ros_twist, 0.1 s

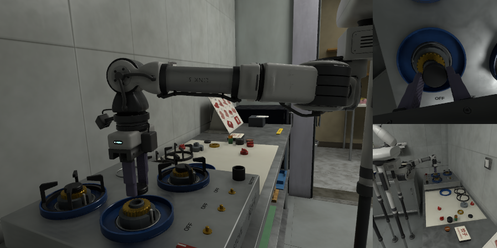R 641 497 165, 1 1 -100, 17 -98 0, 40. Base. Camera 334 866 372, 44 -88 -18, -90 -44 -5

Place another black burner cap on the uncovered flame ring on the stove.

twist: {linear: {x: 0.006, y: 0.021, z: -0.042}, angular: {x: 0.00, y: 0.00, z: 0.00}}
gripper: {position: 0.001}
cmd_vel: {linear: {x: 0.000, y: 0.000}, angular: {z: 0.00}}
